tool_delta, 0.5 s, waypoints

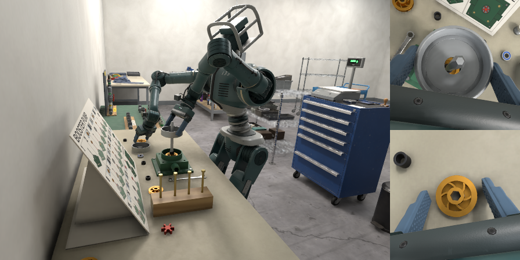R -306 507 1421, -41 81 43, 71 0 70, 74. L -92 339 1093, -48 80 -35, -60 0 80, 99. Base. Camera 523, 1 29 96, 100 -4 0

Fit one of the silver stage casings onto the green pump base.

R500500499 L454500561500500500490 B500500500
